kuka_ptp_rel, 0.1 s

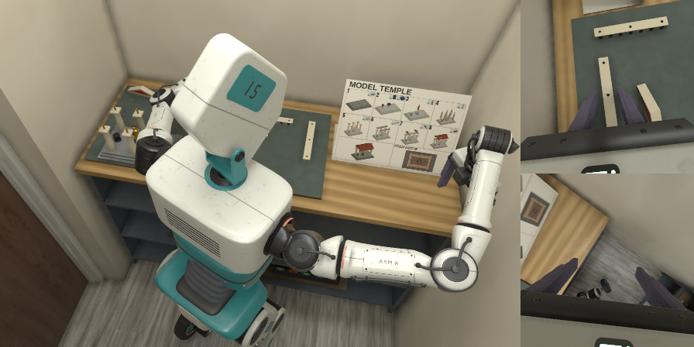R joints 124 70 -99 84 -86 111 -127, 442 -492 1119, 7 -6 -100, -64 -76 0, 128. L joints 67 41 -54 70 84 -84 -43, 609 238 925, 18 -40 -90, -91 -41 0, 44. Torso joints 359. Base. Camera -369 -391 2030, 51 34 -79, 57 -82 2

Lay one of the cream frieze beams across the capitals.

L: PTP_REL {A1 -0.69, A2 -0.07, A3 -0.04, A4 -0.17, A5 -0.23, A6 0.66, A7 -0.36}
